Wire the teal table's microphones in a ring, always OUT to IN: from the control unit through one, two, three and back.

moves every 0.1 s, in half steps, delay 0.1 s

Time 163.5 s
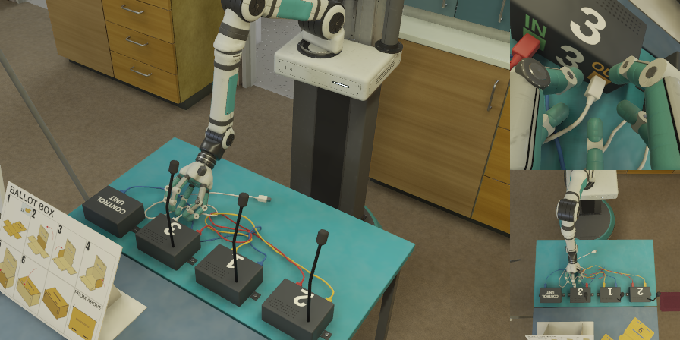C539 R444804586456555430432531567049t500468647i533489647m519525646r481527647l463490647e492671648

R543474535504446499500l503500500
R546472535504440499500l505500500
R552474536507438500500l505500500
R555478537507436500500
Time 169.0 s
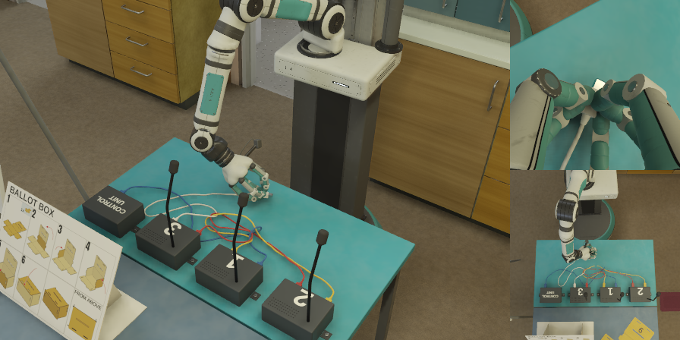C539 R504809609570569482455522413010t500487640i507497637m508509639r497515641l488489641e492672648

R500478500
hold
hold
R490486503500504500500
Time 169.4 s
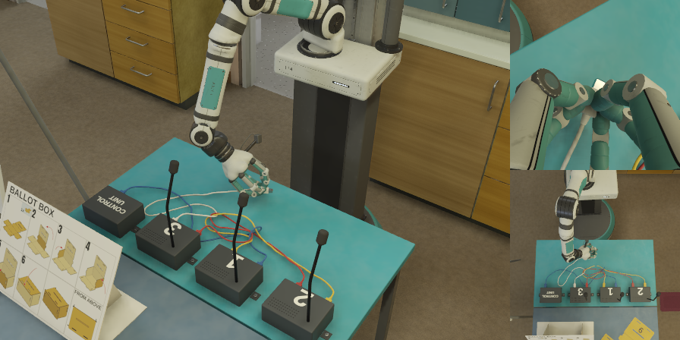C539 R504805609570569482455522413010t500487640i507497637m508509639r497515641l488490641e493669649

R478470504500512500500
R461462504500528500500
R445462503500544500500
R423464507503558500500l514512489
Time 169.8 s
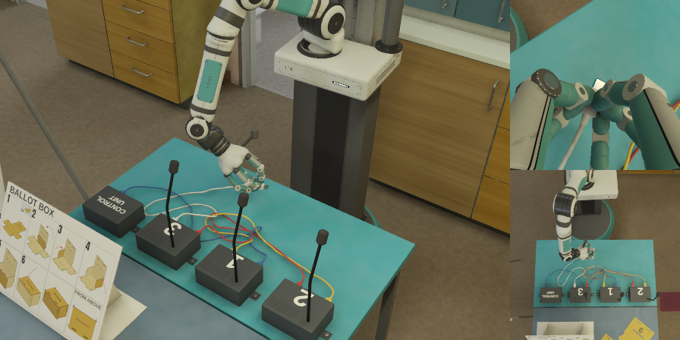C539 R498799609566569471442522421010t500487640i507497637m508509639r497515641l488489641e492663656

R407470512503566500500
R399480518502570499500
R397488522502572499500
R398494524503572500500
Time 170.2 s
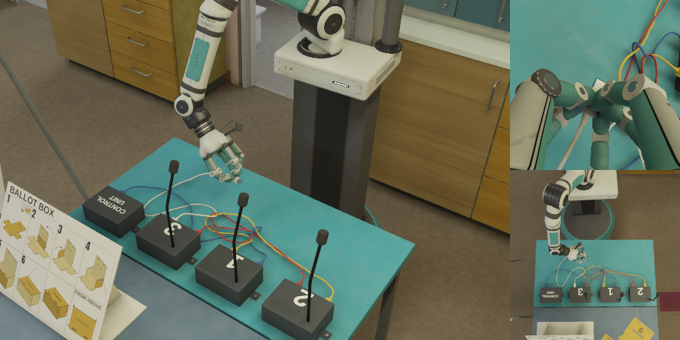C539 R476794611545570444412524460010t500487640i507497636m508509639r497515641l488490641e488658669

R401500524503570500500
R400506520500570500500
R401512514500572500500
R402522506502572499500
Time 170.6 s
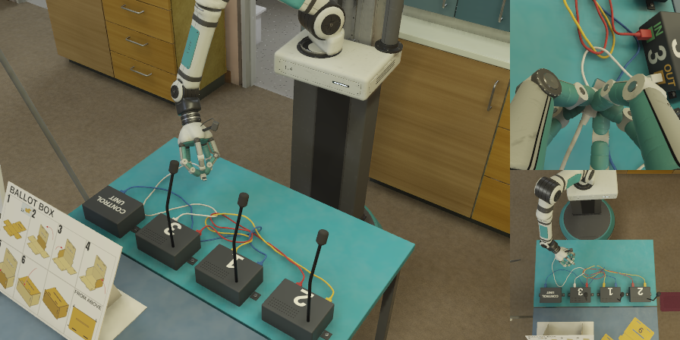C539 R456794615515570431403525504010t500487640i507497636m508509639r497515641l488490641e486657675

R404530495502570499500
R412536483502568499500
R424538475503564500500
R443532470503552500500
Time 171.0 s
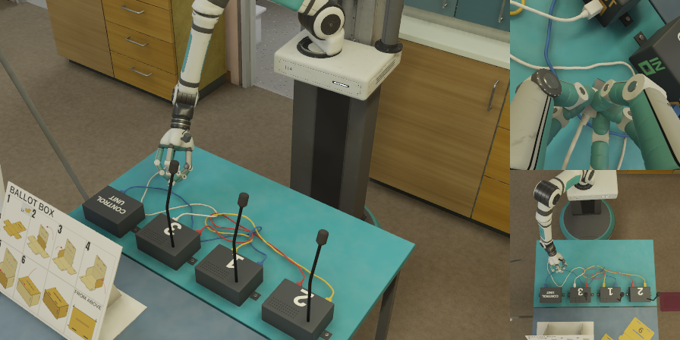C539 R431802614476572434423527558010t500487640i506497636m508509639r497515641l488490641e483664670

R458524471500540500500
R467518472500526500500
R471516472501514502500
R475512474
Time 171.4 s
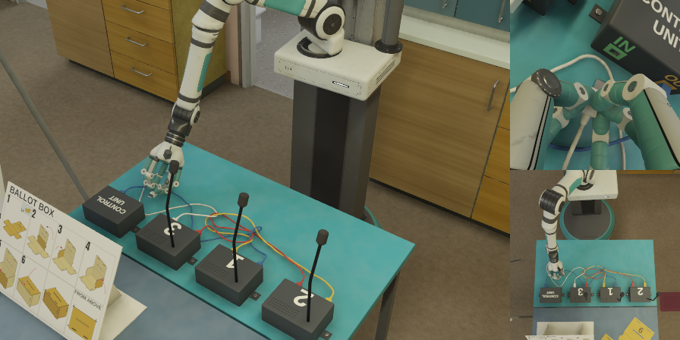C539 R422807609461572443440527575010t500487640i506497636m508509639r497515641l488490641e483668664

R480506477
R490502487
hold
Rr502484490
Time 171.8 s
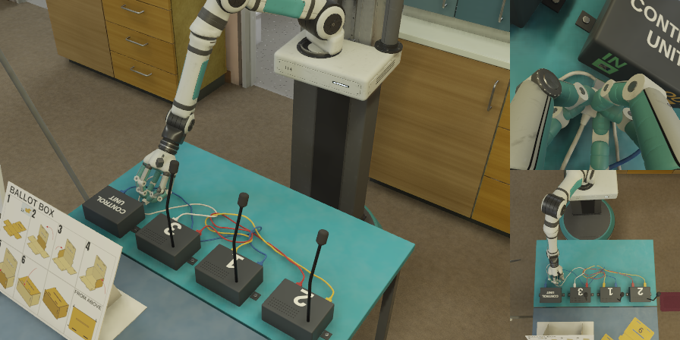C539 R417809604459572444442526577010t500487640i506497636m508509639r497515641l488490641e482672662

hold
R502498499498500501500
R500498493495500504500r502484491
R496500488492500506500
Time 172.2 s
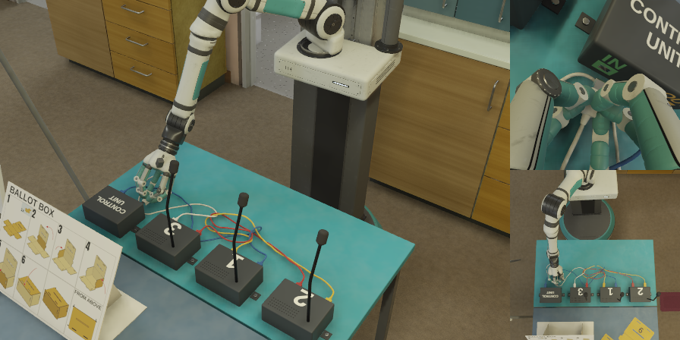C539 R417809604458571444442526577010t500487640i506497636m508508639r497515641l488489641e482672662

R493500488
R493498490
R493496490
R494498492
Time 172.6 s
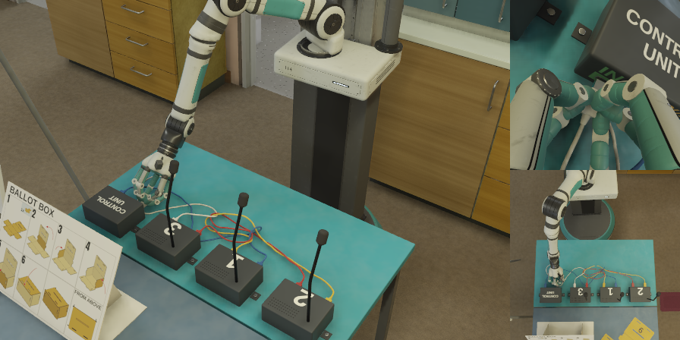C539 R415809601457569442441527576010t500487640i506497636m508508639r497515641l488489641e482674661

Rr503484490
hold
R499498498
hold
R500498497497500502500t500508495i492504494m490489490r506481487l518514486
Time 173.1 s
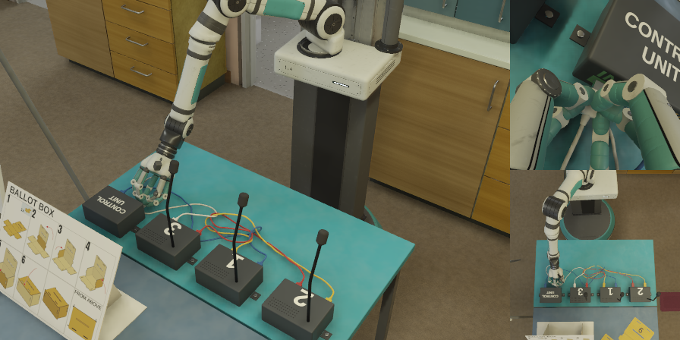C539 R415809600457569442441527576010t500487640i506497636m508508639r497515641l488489641e482675660

R499498496486500511500t500513491i485506488m486483483r510476480l524517479
R496496495476500518500t500513490i485506487m486482482r510475479l525517477
R494496492482500513500
R490494487492500506500i487504489
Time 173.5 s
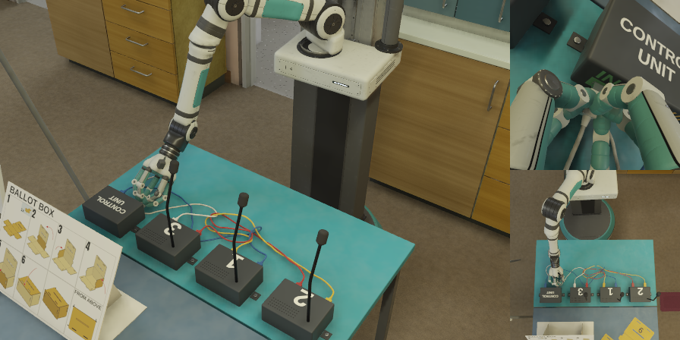C539 R415809600452559435439531573009t500489638i504499634m508509639r498515640l488490641e480678660

R488494484t500511492
R490496487i488504490l524517478
R488496484
R486496481
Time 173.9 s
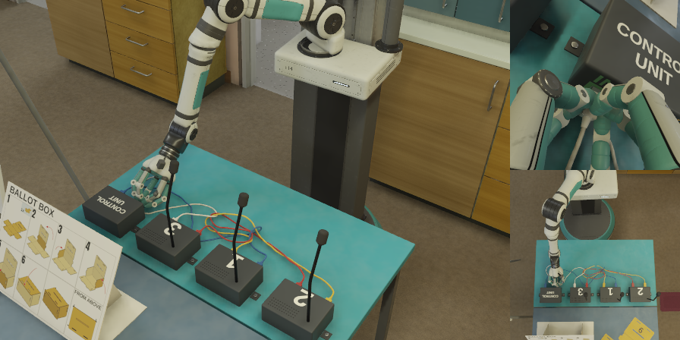C539 R414809599451558434439531573008t500490638i503499634m508508639r499514639l489489640e480679660

R486496481
R489496486l523517479
hold
hold
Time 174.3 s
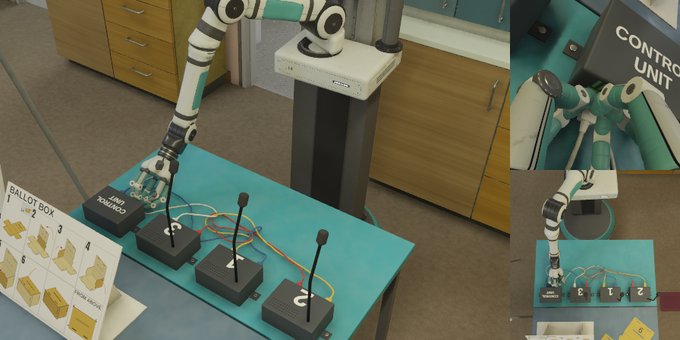C539 R413809598452558435439531573008t500490638i503499634m508508639r499514639l489489640e480680660

R495496494t500509494i491503493m487485485r509480484l522513482
R500496500t500498501i503499502m495496496r502492496l509507494
R501496502t500486507i518494510m505510505r492507505l491500504
R501494502500500503500t500482508i524492512m508516508r487512508l484498507
R506488508498494511500i521494510m507514506r486513507l483499506
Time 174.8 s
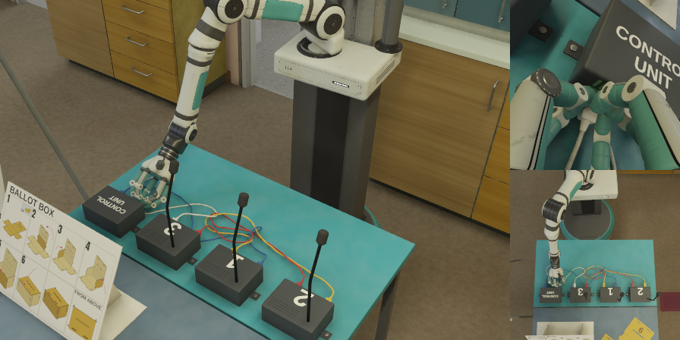C539 R413809598451557434439531573019t500482642i511496639m511512642r496518641l485489642e480679660

R510480510496490518500t500496503i509497506m502504503r490501504l491503503
R508486507498494514500t500505501i501500504m497496501r499493501
R504496505t500510500i495502502m494492500r504489500l500502500
R504502505t500510500i497501501m494491500r507490500
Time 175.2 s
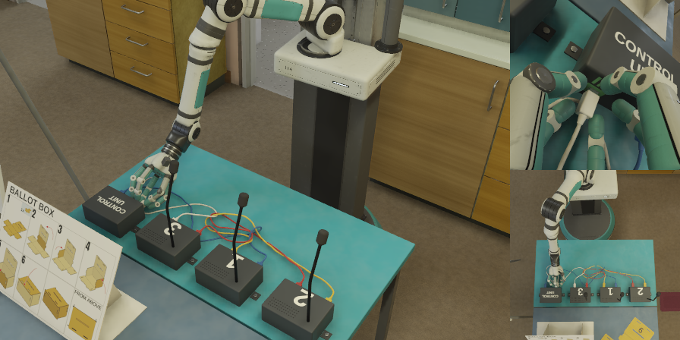C539 R415806600449552432433526570035t500475647i521493646m515520647r485522647l473491647e479678661

R504502505t500505500i495502500m497496500r500499499
R504502505t500501499i499500499m499499499r502497498l501501499
R504502505t500510493i484505490m491488490r511484489l517507492
R504502505t500520486i471509478m483476478r519472477l530511481
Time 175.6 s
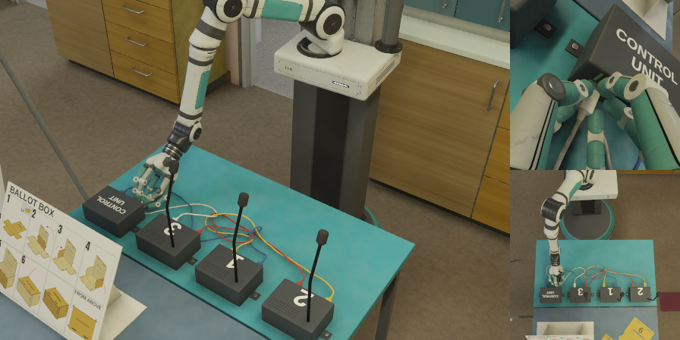C539 R415807601449552432433526570019t500484646i516495646m509513646r489517647l474490646e479679661

R504502502t500526480i466511469m479471469r522466466l537514471
Rt500521484i471510473m483475473r519468468l532516473
Rm483475474l531516474
R501498502i474509475
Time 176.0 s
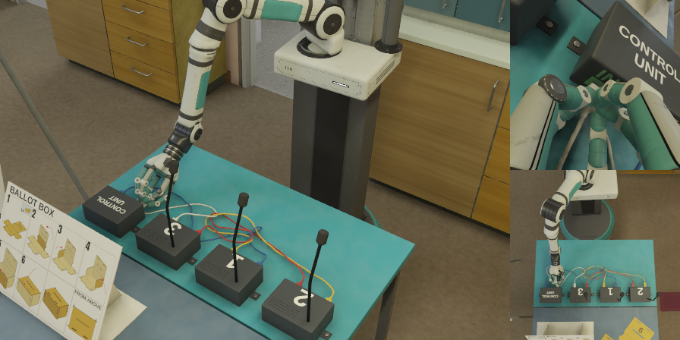C539 R416808601449552432433526570006t500490642i507498640m505508641r496513644l482490643e479680661

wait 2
R498500501
hold
R495500496
R492500493
R489500488
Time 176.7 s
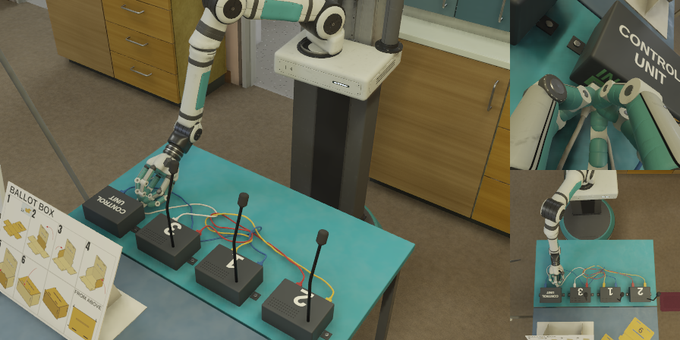C539 R416808601449552431433526569006t500490642i506498640m505507641r496513644l482490643e479680661

R486500485
R484498482
R483498480
R483498480
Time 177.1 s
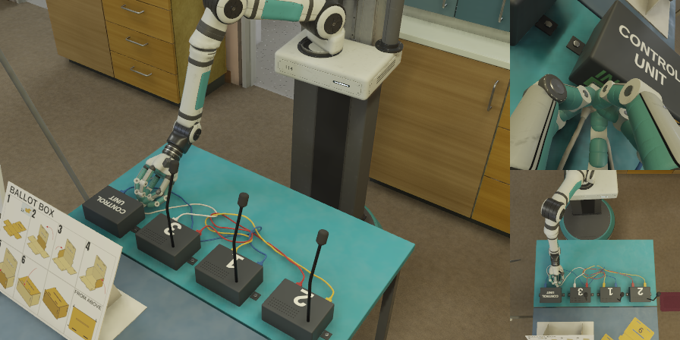C539 R415808601450553432433526570006t500490642i506498640m505508641r496513644l482490643e479680661

hold
hold
R495498496
R501500504
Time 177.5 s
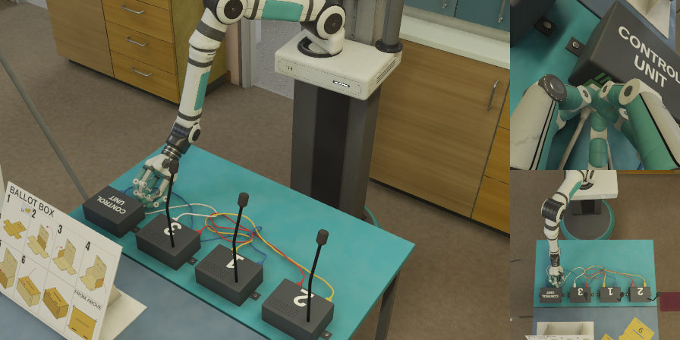C539 R415808600450553432433526570006t500490642i506498640m505508641r496513644l482490643e479680661

R502500506
hold
R502498503m482475473
hold
R502498503500500500500i475508476m482476473r517470469l530515475
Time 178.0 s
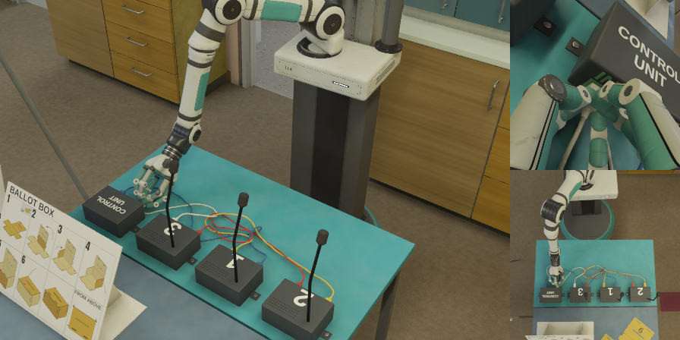C539 R415808600449552431433526569006t500490642i506498640m506508642r497513644l483490643e478680661

R502498503498500501500t500512491i485505487m488484484r511478481l522512484
R502498506497500502500t500493500i506498500m501502498r498497496l504505497
Rt500480504i522493506m512516504r487512502l489500503
R504498505t500479505i523493507m513518506r485514503l487499504
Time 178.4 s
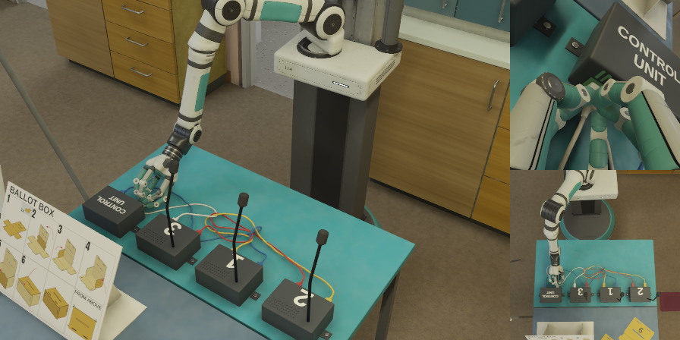C539 R415808601449550430432527569010t500487642i509496640m507509641r495514643l482489643e478681661

R506496508i518495505r485514504l486500504
R508492511r493506502l493500502
R513482518502500499500r498501500l498501500
R518472524503500498500t500498500i502499500m501502500l499500499
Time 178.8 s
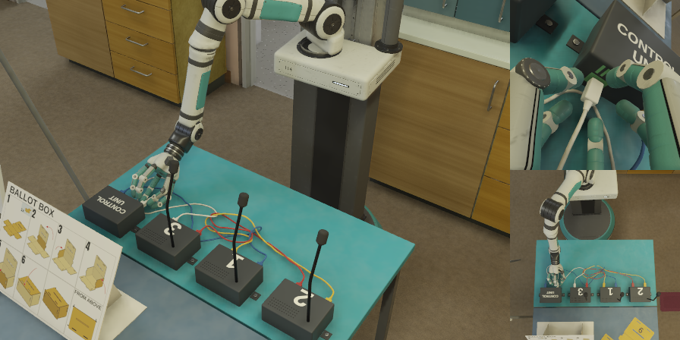C539 R416807603449550431433526569048t500468646i530490646m518525647r480527647l469490647e478680662

R524456532506500495500t500495500i505499500m503504500r498502500l496499500
R529442538510500493500t500492500i508498500m505507500r496506500l493498500
R530428540511500492500t500491500i509497500m506508500r494508500l491497500
R530424540511500492500
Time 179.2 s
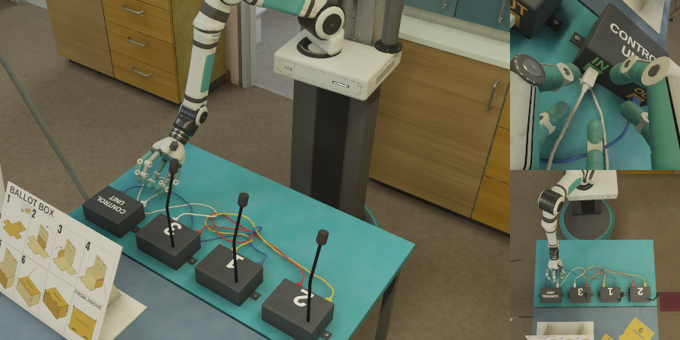C539 R422797610451556434434525571059t500462647i536489646m522530647r478530647l464489647e482668666

R526430535510500493500
R522442529508500494500r499501500
R516454521506498495500
R510466513
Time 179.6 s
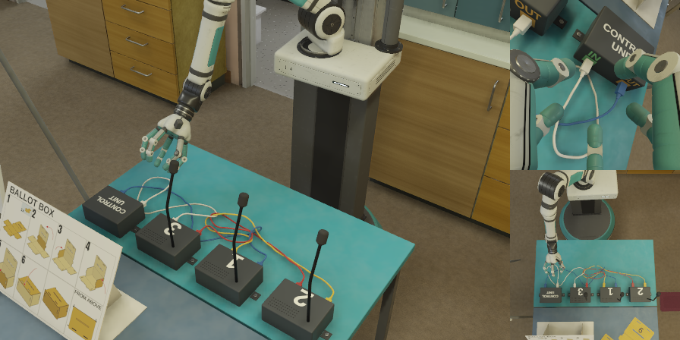C539 R427783617454563438435524572070t500457646i541487646m525534647r475535647l459487647e492652673

R506482508502500499500
hold
R501498502
hold
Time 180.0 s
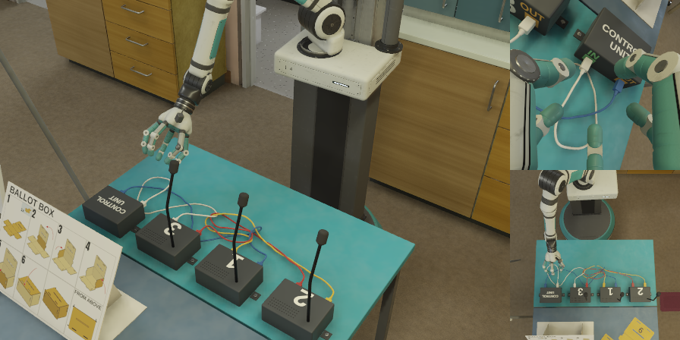C539 R428780618455564438435523572070t500457646i541487646m525535647r475535647l459487647e495647675

hold
hold
hold
hold
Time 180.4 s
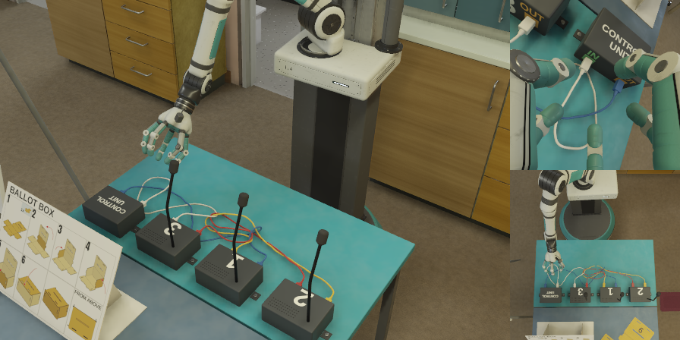C539 R428780618455564438435523572070t500457646i541487646m525535647r475535647l459487647e495647675

hold
hold
hold
hold
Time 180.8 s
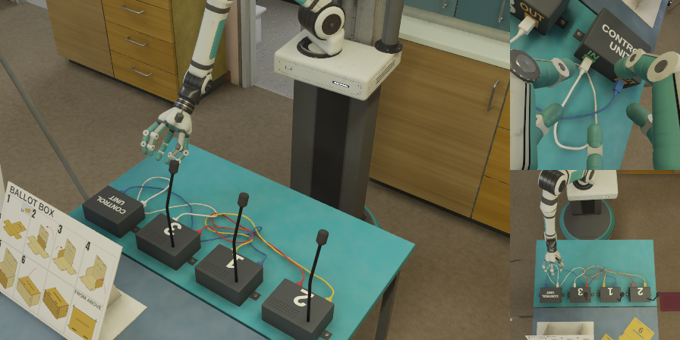C539 R428780618455564438435523572070t500457646i541487646m525535647r475535647l459487647e495647675

done
